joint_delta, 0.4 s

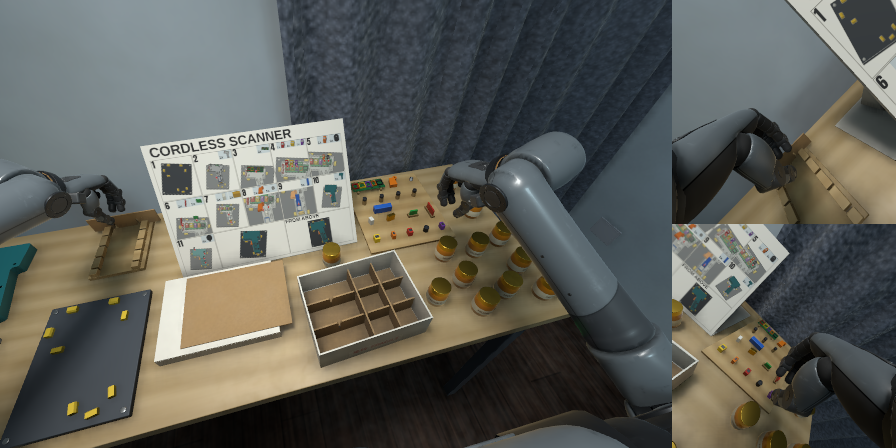R joints -2 44 6 129 38 -80 13, 514 -357 166, 8 -6 -100, 99 14 7, 18, tips 17 30 123, 25 64 124, 6 64 125, -13 40 67. L joints 56 72 -67 84 73 -36 22, 704 366 120, 7 -2 -100, -98 19 -7, 20, tips 17 -29 123, 25 -66 125, 6 -65 125, -13 -41 67. Torso joints 654. Base. Camera 127 -17 608, 66 -15 -74, -22 -97 0

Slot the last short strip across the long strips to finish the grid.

R498500501502500500500501t500500500i500500500m500500500r500500500 L540351491255489503487499t500500500i500499500m500500500r500500499
